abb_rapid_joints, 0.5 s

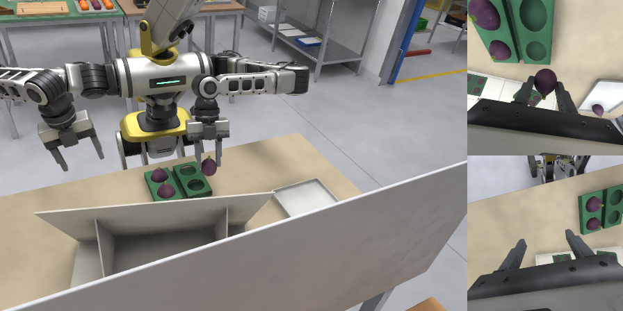R joints 135 71 -114 116 -62 95 -137, 349 -283 149, -1 17 -98, -3 98 17, 78. L joints 103 25 -86 113 -95 90 -102, 416 31 113, 34 -5 -94, 17 99 0, 42. Torso joints 324. Base. Camera 1113 -237 712, -71 35 -61, 39 92 7
T_ROB_R: MoveAbsJ [135.3,71.4,-114.2,115.7,-61.5,94.9,-137.2], vmax, fine, tool0;
T_ROB_R: g_MoveTo 78.5;
T_ROB_L: MoveAbsJ [103.5,24.7,-86.1,112.6,-94.7,90.3,-101.6], vmax, fine, tool0;
T_ROB_L: g_MoveTo 42.4;
Set_torso [323.9];
Set_base [0.0,0.0,0.0];

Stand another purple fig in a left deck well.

T_ROB_R: MoveAbsJ [135.3,71.5,-114.3,115.8,-61.6,94.8,-137.2], vmax, fine, tool0;
T_ROB_L: MoveAbsJ [100.4,19.9,-88.7,115.1,-98.9,87.8,-97.1], vmax, fine, tool0;
T_ROB_L: g_MoveTo 40.6;
